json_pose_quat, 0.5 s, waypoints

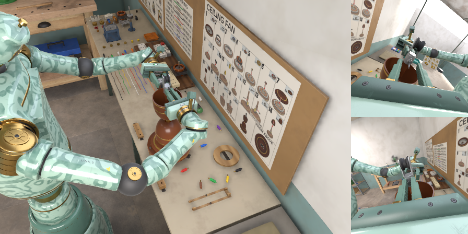R 556 -30 372, -7 100 3, 100 8 -1, 10. L 553 37 365, 0 -100 0, -96 0 28, 38. Base. Camera 250 -867 1103, 26 67 -70, 93 -37 -1
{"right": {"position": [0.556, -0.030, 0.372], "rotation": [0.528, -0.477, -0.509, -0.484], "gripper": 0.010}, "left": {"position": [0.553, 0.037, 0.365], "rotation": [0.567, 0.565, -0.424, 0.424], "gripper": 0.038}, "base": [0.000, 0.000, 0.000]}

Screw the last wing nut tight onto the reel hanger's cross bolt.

{"right": {"rotation": [0.527, -0.478, -0.511, -0.483], "gripper": 0.000}, "left": {"position": [0.553, 0.037, 0.364], "rotation": [0.567, 0.563, -0.425, 0.427], "gripper": 0.000}}
